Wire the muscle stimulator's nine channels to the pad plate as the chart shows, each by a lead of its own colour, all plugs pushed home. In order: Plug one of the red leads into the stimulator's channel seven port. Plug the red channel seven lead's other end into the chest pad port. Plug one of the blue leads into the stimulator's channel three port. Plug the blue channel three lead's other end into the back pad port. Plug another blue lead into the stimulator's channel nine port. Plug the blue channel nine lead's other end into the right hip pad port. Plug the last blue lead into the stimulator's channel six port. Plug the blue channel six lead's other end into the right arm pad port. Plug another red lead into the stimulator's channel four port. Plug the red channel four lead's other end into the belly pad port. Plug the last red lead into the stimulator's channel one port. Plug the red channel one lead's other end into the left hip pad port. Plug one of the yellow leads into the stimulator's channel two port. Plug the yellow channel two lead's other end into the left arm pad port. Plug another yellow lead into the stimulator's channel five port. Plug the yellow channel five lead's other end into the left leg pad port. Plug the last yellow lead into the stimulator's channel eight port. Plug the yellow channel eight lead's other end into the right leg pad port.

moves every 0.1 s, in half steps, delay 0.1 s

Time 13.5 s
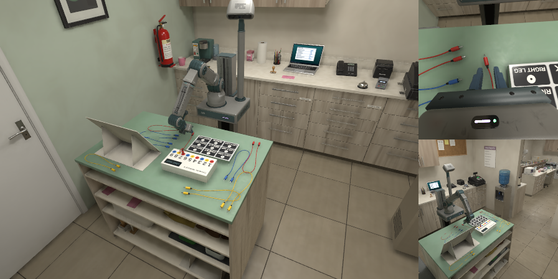C536 R451739606529572563591499458024e472635619

R498506506504498499500
R499498502
hold
R502502501
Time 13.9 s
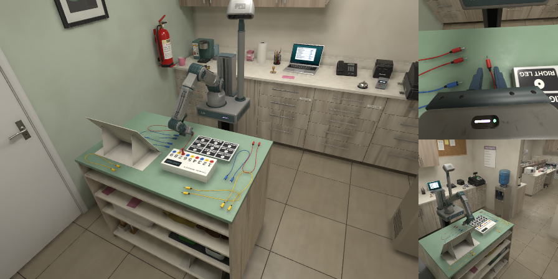C536 R451740607529571565591500459024e472636618

R508508517
R516518533
R516522538
R514524531
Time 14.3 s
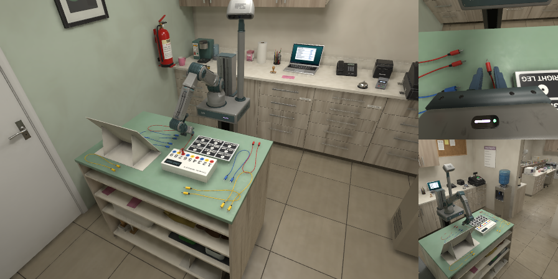C536 R454743612529571565591500459024e473635619

R508526517
R504528507
R501518502
hold
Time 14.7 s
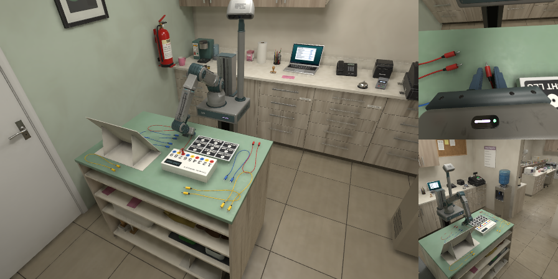C536 R455748614529570565591500459024e472636618

hold
R500500500500500500475
hold
hold
hold
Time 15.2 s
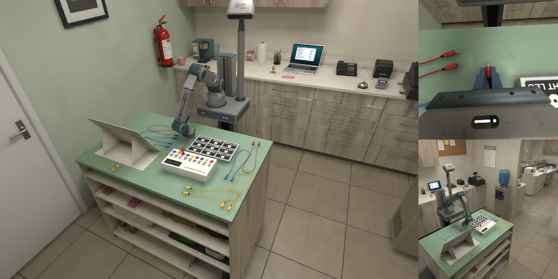C536 R455748614529571565591500459011e472636618

hold
hold
R506468487
R514440473499500502500
R522430460496504513500
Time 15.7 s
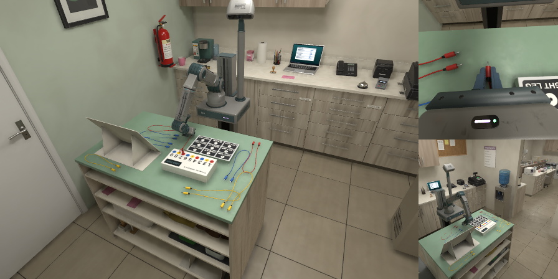C536 R456742611529571564591500459011e474633619

R525446457495510526500
R522464458493516540500
R519476462491520547500
R522482460488522549500
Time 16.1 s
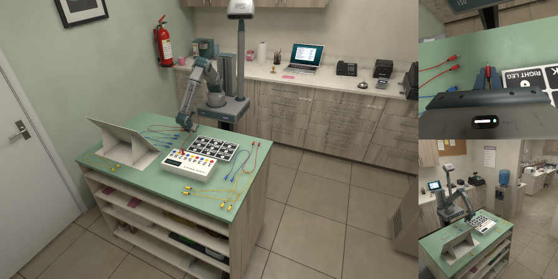C536 R460734603516579559584520450011e485626622

R526480453485522548500
R527482449483522547500
R527480447482522549500
R527482447481524547500
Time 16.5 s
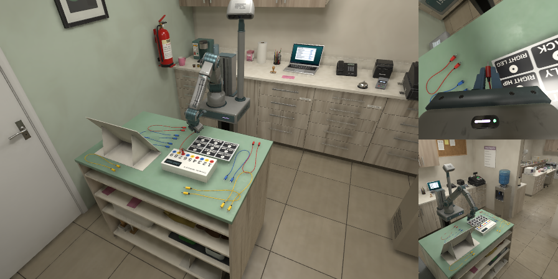C536 R465730593497587549565539435011e498622624

R527480447479524546500e574494508
R527480447477524545500
R527480447475524545500
R525482447474524542500
